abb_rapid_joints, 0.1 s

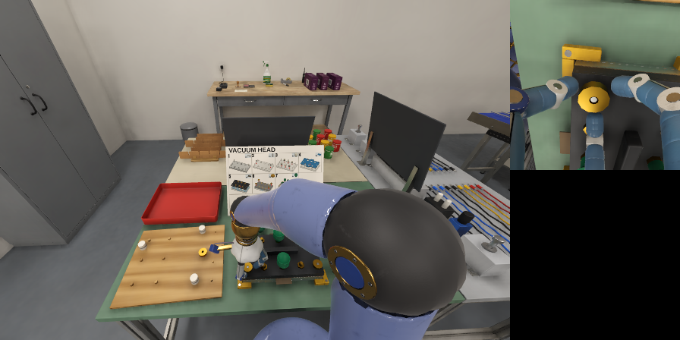R joints -28 5 0 129 0 45 52, 346 154 64, 0 0 -100, 91 -41 0, 36, tips 0 -26 146, 22 13 146, -23 13 147. Torso joints 444. Base. Head -3 36. Camera 28 147 664, 81 -4 -58, -5 -100 0
MoveAbsJ [-28.4,5.3,-0.3,129.1,0.3,45.4,51.9], vmax, fine, tool0;
g_MoveTo 35.8;
Set_thumb [0.0,-25.9,146.3];
Set_index [22.3,12.9,146.5];
Set_middle [-22.7,12.9,146.7];
Set_torso [443.6];
Set_base [0.0,0.0,0.0];
Set_head [-2.9,35.7];

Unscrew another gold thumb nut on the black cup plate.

MoveAbsJ [-30.2,5.3,-2.0,129.2,0.3,45.3,81.4], vmax, fine, tool0;
g_MoveTo 36.2;
Set_thumb [0.0,-26.0,146.3];
Set_index [22.0,12.6,146.3];
Set_middle [-23.3,13.3,146.7];
